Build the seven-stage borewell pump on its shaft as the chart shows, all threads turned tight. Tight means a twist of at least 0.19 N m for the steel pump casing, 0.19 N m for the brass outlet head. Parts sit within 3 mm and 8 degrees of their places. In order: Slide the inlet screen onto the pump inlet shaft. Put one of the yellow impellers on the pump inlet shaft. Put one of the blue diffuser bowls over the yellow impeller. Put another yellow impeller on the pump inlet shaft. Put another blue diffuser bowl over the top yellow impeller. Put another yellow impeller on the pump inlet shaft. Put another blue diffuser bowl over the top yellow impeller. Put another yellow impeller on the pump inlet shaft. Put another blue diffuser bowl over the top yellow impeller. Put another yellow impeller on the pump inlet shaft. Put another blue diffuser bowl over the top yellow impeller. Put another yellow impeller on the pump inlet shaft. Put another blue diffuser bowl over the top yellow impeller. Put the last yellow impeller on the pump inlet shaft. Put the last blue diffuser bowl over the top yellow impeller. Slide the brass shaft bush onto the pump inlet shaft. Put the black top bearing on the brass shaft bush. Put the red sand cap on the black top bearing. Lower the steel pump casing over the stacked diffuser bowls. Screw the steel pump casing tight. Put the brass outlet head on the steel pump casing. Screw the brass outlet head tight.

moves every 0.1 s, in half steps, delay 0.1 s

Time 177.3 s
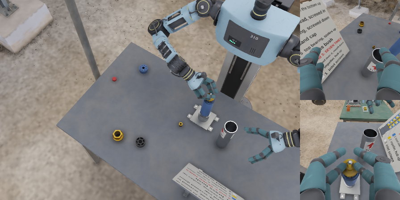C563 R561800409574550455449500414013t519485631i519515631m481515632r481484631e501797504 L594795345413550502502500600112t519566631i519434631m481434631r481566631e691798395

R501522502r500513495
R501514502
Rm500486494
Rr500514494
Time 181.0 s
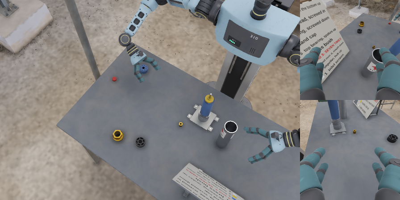C563 R487831458557549434425499434097t519443631i519557631m481557631r481443631e504774546 L594795345413550502502500600112t519566631i519434631m481434631r481566631e690798395

R466560623502514499500e539528532
R469562616503514501500e530526521
R471562608501512502500e522524512
R481562583501510502500
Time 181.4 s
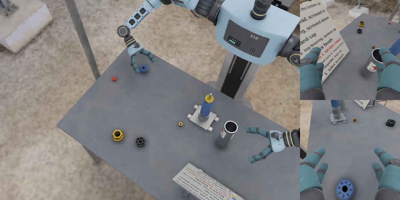C563 R480842481551549429419500442097t519443631i519557631m481557631r481443631e511779552 L594794346413550502502500600112t519566631i519434631m481434631r481566631e690798394

R493562549
R500550519
hold
R503512501
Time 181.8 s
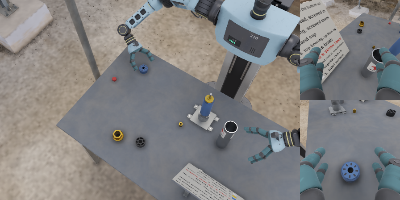C563 R478852489548549428417499444097t519443631i519557631m481557631r481443631e513784551 L594794346414550502502500600112t519566631i519434631m481434631r481566631e690798394

hold
hold
hold
R501512502t500511500i500489500m500488500r500512500
R500528500t500512500
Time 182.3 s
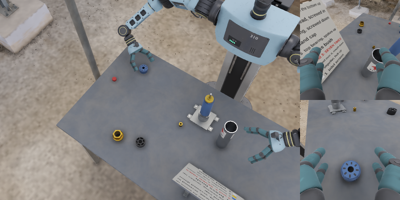C563 R478853489548550428417499444097t519443631i519557631m481557631r481443631e513785551 L594794346414550502502500600112t519566631i519434631m481434631r481566631e690798394

R500536500t500511500i500489500m500488500r500512500
R500536500502502499500t500511500i500490500m500489500r500511500
R500530500t500511500i500489500m500488500r500512500
R500524500t500511500i500489500m500488500r500512500
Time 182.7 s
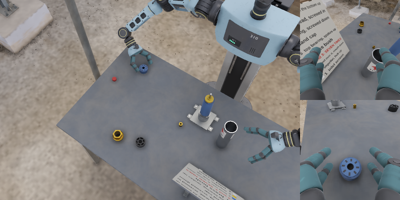C563 R478858489548550428417500445073t519456631i519545631m481545631r481455631e513789548 L594794345414550502502500600112t519566631i519434631m481434631r481566631e690798394

R502514499500500500500t500506500i500489500m500489500r500511500
R503506501t500505500i500496500m500495500r500505500
Rt500504500i500495500m500496500r500504500
Rt500502499i500497499m500497499r500503499
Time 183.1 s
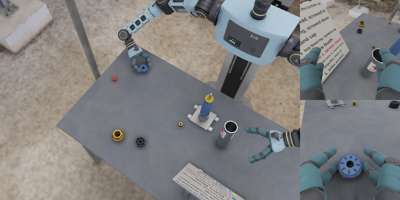C563 R478861489548550428417500445051t519466631i519534632m481533631r481467631e513792546 L594794346414550502502500600112t519566631i519434631m481434631r481566631e690798394

hold
hold
R501492502
R501482502
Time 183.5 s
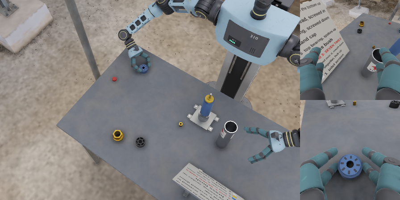C563 R478861489548550428417500445046t519469630i519531631m481533631r481468631e513792546 L594794346414550502502500600112t519566631i519434631m481434631r481566631e690798394

R502464499
R507452493500498500500e496458524
R529450470500494500500
R552456444500488500500
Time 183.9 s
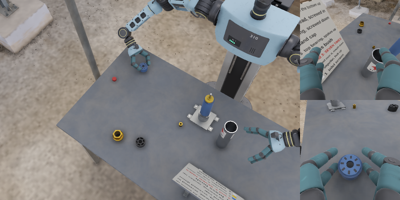C563 R478857489548550428417500445046t519469630i519531631m481533631r481468631e513788549 L594794346414550502502500600112t519566631i519434631m481434631r481566631e690798394

R573466421498484501500
R584474409498482501500e494486502
R588478404497480499500e487492491
R589478401499480498500
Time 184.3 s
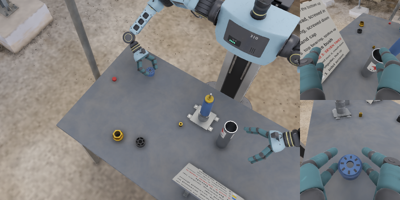C563 R490850475554551433422500437046t519469630i519531631m481533631r481468631e513783552 L594794345414550502502500600112t519566631i519434631m481434631r481566631e690798394

R589478401499480498500
R589478401500480500500
R587476402498480501500
R587474402498480501500
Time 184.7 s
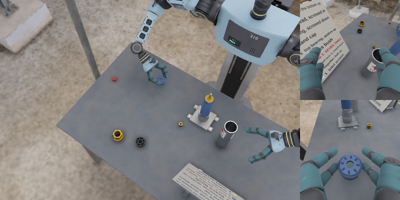C563 R506847458563550440431501428046t519469630i519531631m481533631r481468631e510784548 L594794345414550502502500600112t519566631i519434631m481434631r481566631e690798394

R586464403498480501500
R582450406500478500500
R577434412500476500500
R571420417498476501500
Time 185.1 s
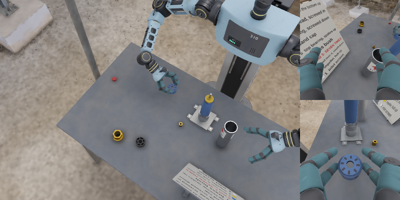C563 R519842443569550447439501421046t519469630i519531631m481533631r481468631e508791540 L594794345414550502502500600112t519566631i519434631m481434631r481566631e690798394

R563406427498476501500
R557396436497478499500
R549388446499478498500
R545384451500478500500
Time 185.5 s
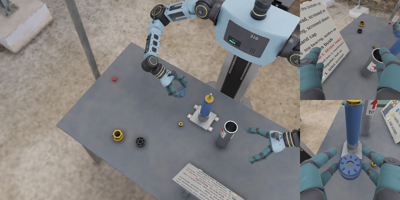C563 R531824429576550459452500412046t519469630i519531631m481533631r481468631e505796528 L594795345414550502502500600112t519566631i519434631m481434631r481566631e690798394

R543382452500478500500
R543382452499478498500
R543382452499478498500
R542386454499478498500
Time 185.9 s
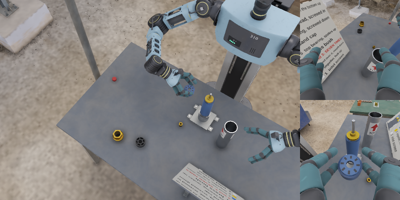C563 R539804420581550470465501406046t519469630i519531631m481533631r481468631e501796513 L594795345414550502502500600112t519566631i519434631m481434631r481566631e691798395

R536402463498482501500
R528426473498486501500
R516456485
R507478496499496498500
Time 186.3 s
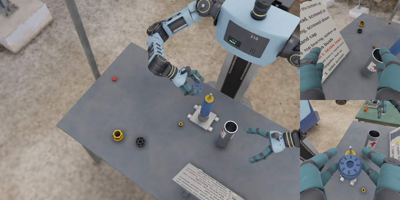C563 R545788413583551479475500403046t519469630i519531631m481533631r481468631e500793496 L594795345413550502502500600112t519566631i519434631m481434631r481566631e691798395

hold
hold
R499500503
hold
hold
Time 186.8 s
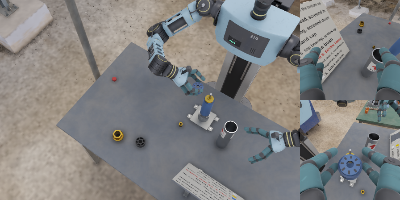C563 R545787413584550479476500403046t519469630i519531631m481533631r481468631e500793494 L594795345413550502502500600112t519566631i519434631m481434631r481566631e691798395

hold
R498500501
hold
hold
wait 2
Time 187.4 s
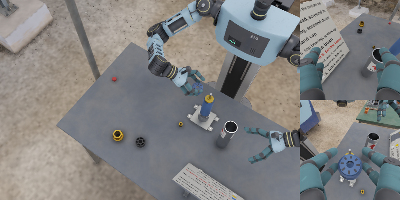C563 R545787413584550479476500403046t519469630i519531631m481533631r481468631e500793493 L594795345413550502502500600112t519566631i519434631m481434631r481566631e691798395

R519500500
R536500496
R551500491e504502488
R557500490
R559500489
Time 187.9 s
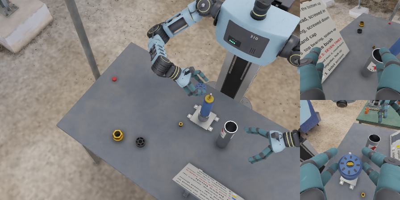C563 R548787412584550479476500403046t519469630i519531631m481533631r481468631e501793492 L594795345413550502502500600112t519566631i519434631m481434631r481566631e691798395

R557502490
R548512493
R533522496
R519534500
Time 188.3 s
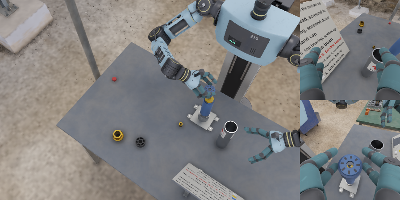C563 R559788409584550480476500403046t519469630i519531631m481533631r481468631e502794489 L594795345413550502502500600112t519566631i519434631m481434631r481566631e691798395

R508540502
R502544503
R499546503
R499550503
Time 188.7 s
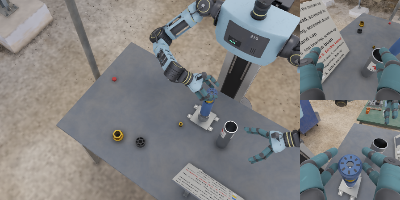C563 R562794409584550479476500403046t519469630i519531631m481533631r481468631e504797490 L594795345413550502502500600112t519566631i519434631m481434631r481566631e691798395

R499552503
R499544503
R499532503
R499516503
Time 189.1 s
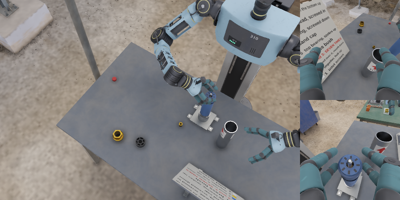C563 R562803409584550479476500403046t519469630i519531631m481533631r481468631e505800493 L594795345413550502502500600112t519566631i519434631m481434631r481566631e691798395

hold
hold
hold
hold
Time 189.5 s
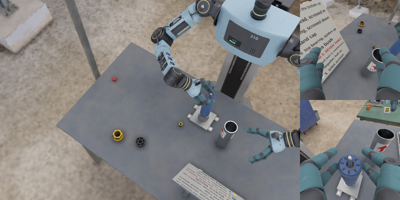C563 R562805409584550479476500403046t519469630i519531631m481533631r481468631e505800493 L594795345413550502502500600112t519566631i519434631m481434631r481566631e691798395

Rt500498500i500503500m500500501r500500501
Rt500494500i500507500m500505500r500495500
Rt500491500i500510500m500508500r500492500
Rt500492501r500492500
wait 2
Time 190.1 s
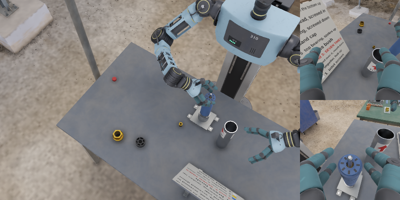C563 R562805409584550479476500403063t519460631i519539631m481539631r481461631e505800493 L594795345413550502502500600112t519566631i519434631m481434631r481566631e691798395

Rr500499500
hold
R494498506
R484496508
R459492514
R432492517
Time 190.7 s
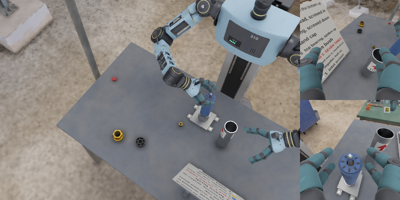C563 R560805410584550479476500403066t519459631i519541631m481541631r481459631e505800494 L594795345413550502502500600112t519566631i519434631m481434631r481566631e691798395

R413504515500504500500
R403522507500510500500
R411556490500518500500
R425584474500524500500
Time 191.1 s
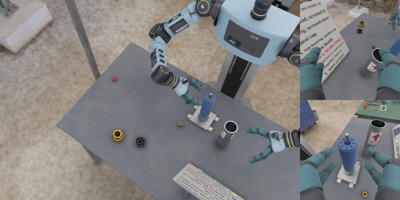C563 R545807411583550476472500404066t519459631i519541631m481541631r481459631e503798498 L594795345413550502502500600112t519566631i519434631m481434631r481566631e691798395

R441608466498526501500
R452618464499526503500
R458626467499524503500
R463626471501522502500
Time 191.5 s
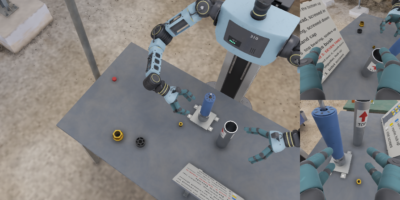C563 R534825405579549464459500409066t519459631i519541631m481541631r481459631e505801500 L594795345413550502502500600112t519566631i519434631m481434631r481566631e691798395

R470622474501518502500
R476614477499516503500
R490596480499512503500
R501574487
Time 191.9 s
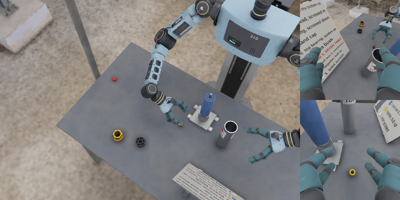C563 R529845400575549456450500414066t519459631i519541631m481541631r481459631e510806497 L594795345414550502502500600112t519566631i519434631m481434631r481566631e691798395

R507544493
hold
hold
hold
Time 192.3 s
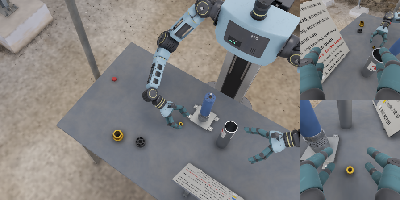C563 R529853398574550455448500415066t519459631i519541631m481541631r481459631e513809494 L594795345413550502502500600112t519566631i519434631m481434631r481566631e691798395

hold
R501514502t500511500i500487501m500488501r500512500
R501530502
R501538502t500511500i500488500m500488500r500512500
R501536502t500512500i500488500m500488500r500512500
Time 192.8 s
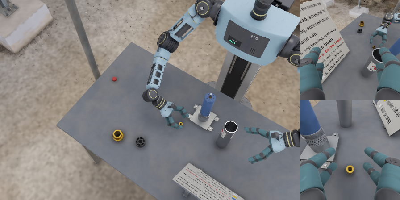C563 R529855398574550455448500415051t519466632i519534632m481534632r481466631e514809494 L594795345413550502502500600112t519566631i519434631m481434631r481566631e691798395

R501530502t500513500i500487500m500487500r500512500
R501522502t500513500i500487500m500487500r500513500
R499514503t500503499i500496499m500496499r500504499
R499506503t500504499i500495499m500495499r500505499
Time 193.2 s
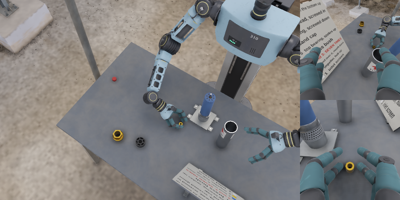C563 R530861398574550455448500415023t519480632i519520632m481521632r481479631e516810491 L594795345413550502502500600112t519566631i519434631m481434631r481566631e691798395

Rr500502499
Rt500504499i500495499m500495499r500504499
hold
hold
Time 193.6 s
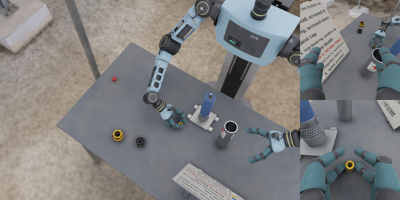C563 R529862398574550455448500415015t519484631i519516631m481517631r481482631e516810491 L594795345413550502502500600112t519566631i519434631m481434631r481566631e691798395

R501492502t500501500
R501482502e489492505
R499466503
R500450504
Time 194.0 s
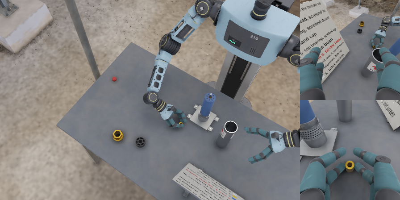C563 R530861398574550455448500415012t519485630i519514630m481516631r481483631e515810492 L594795345413550502502500600112t519566631i519434631m481434631r481566631e691798395

R504426507500498500500
R509406511500496500500
R514388515499492498500
R516378518499490498500
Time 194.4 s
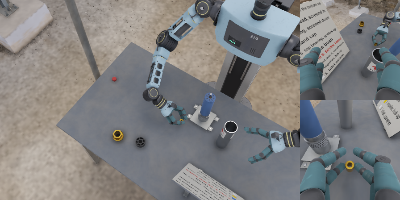C563 R530850399574551455448500414011t519486630i519513630m481516631r481483631e511808496 L594795345413550502502500600112t519566631i519434631m481434631r481566631e691798395

R516372518499488498500
R519370519499488498500
R520370520499488498500
R521372522499486498500
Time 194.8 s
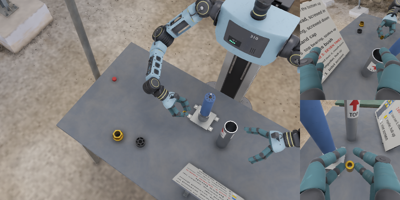C563 R533828402576550460453500411011t519486630i519513630m481516631r481483631e506803499 L594795345413550502502500600112t519566631i519434631m481434631r481566631e691798395

R526374526500484500500e474462488
R530374529500482500500e476462484
R536378534501478497500e478464481
R539388539501476497500
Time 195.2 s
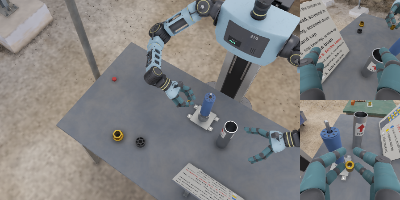C563 R537806406579551466461500408011t519486630i519513630m481516631r481483631e502797498 L594795345413550502502500600112t519566631i519434631m481434631r481566631e691798395

R538408538501478497500
R532432532499480498500
R520458520
hold
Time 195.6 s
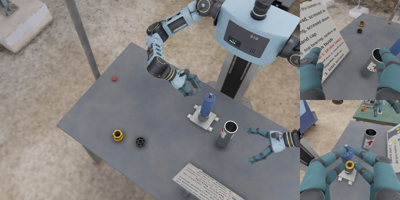C563 R544790412583550477473500404011t519486630i519513630m481516631r481483631e499792495 L594795345413550502502500600112t519566631i519434631m481434631r481566631e691798395

hold
hold
hold
R518500498
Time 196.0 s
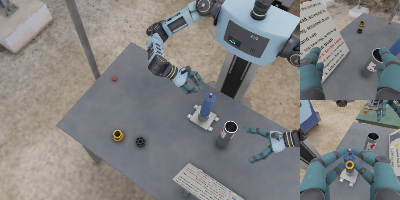C563 R545787413584550479476500403011t519486630i519513630m481516631r481483631e499792494 L594795345413550502502500600112t519566631i519434631m481434631r481566631e691798395

R536500494
R553502490
R559502489
R559502489
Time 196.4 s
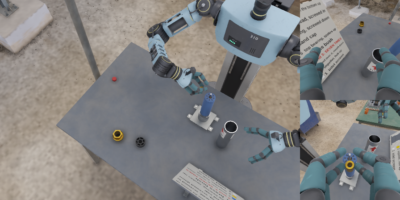C563 R549787412584550479476500403011t519486630i519513630m481516631r481483631e500793493 L594795345413550502502500600112t519566631i519434631m481434631r481566631e691798395

R557502490500500500500
R545506493
R533514496
R516520499
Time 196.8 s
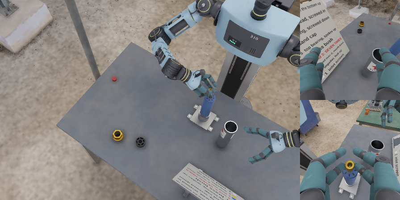C563 R560788409584550479476500403011t519486630i519513630m481516631r481483631e502794489 L594795345413550502502500600112t519566631i519434631m481434631r481566631e691798395

R507526500
R501526502
R499526503
R499526503
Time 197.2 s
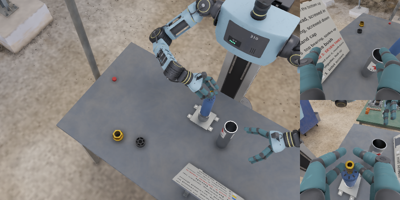C563 R561793409584550479476500403011t519486630i519513630m481516631r481483631e503796489 L594795345413550502502500600112t519566631i519434631m481434631r481566631e691798395

R499528503
R499526503
R499522503
hold
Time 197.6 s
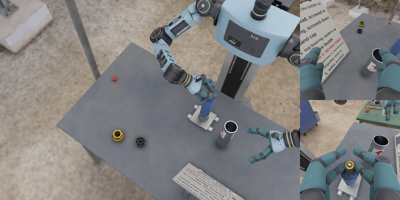C563 R561797409584550479476500403011t519486630i519513630m481516631r481483631e504798491 L594795345413550502502500600112t519566631i519434631m481434631r481566631e691798395

R502506503
hold
hold
hold
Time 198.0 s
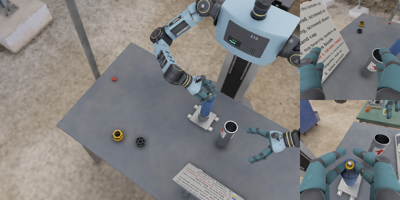C563 R561799409584550479476500403011t519486630i519513630m481516631r481483631e504798492 L594795345413550502502500600112t519566631i519434631m481434631r481566631e691798395

R499498503
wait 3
R499498503t500496501i500504501m500501500r500499500
Rt500481504i500520504m500517503r500484503
Rt500464502i500537502m500535502r500467502
Rt500462500i500540500m500539500r500463500
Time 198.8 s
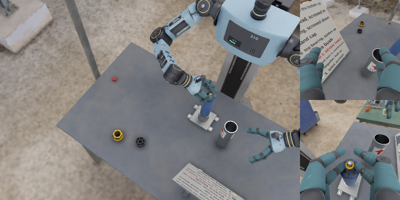C563 R561799409584550479476500403020t519481632i519517631m481518631r481480631e504798492 L594795345413550502502500600112t519566631i519434631m481434631r481566631e691798395

hold
hold
Rt500496499
hold
